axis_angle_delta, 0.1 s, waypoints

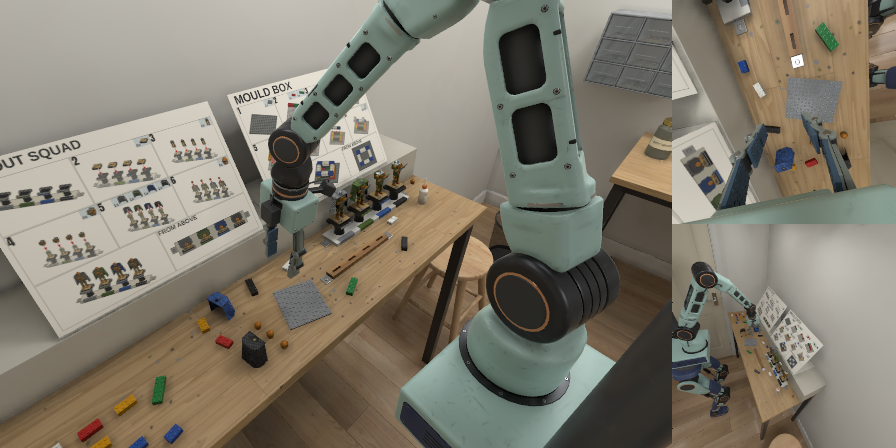R 466 114 109, 17 7 -98, -98 -10 -17, 62. Base. Camera -35 394 635, 60 -51 -61, -64 -77 1

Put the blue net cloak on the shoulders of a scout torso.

position: 1.9 11.2 -0.4; rotation: -0.26 0.49 0.83 16.3
base: 0.0 0.0 0.0
